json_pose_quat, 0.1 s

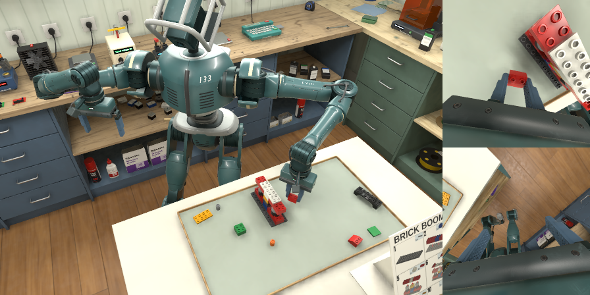R 345 -234 286, 0 0 -100, 0 -100 0, 110. L 331 411 62, 1 0 -100, -35 -94 0, 31. Base. Camera 1065 306 958, -71 -15 -68, -18 98 -2
{"right": {"position": [0.345, -0.234, 0.286], "rotation": [0.000, 1.000, 0.000, 0.000], "gripper": 0.110}, "left": {"position": [0.331, 0.411, 0.062], "rotation": [0.001, 0.984, -0.176, 0.005], "gripper": 0.031}, "base": [0.000, 0.000, 0.000]}

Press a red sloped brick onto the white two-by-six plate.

{"left": {"position": [0.324, 0.389, 0.097], "rotation": [0.002, 0.998, -0.068, 0.000], "gripper": 0.022}}
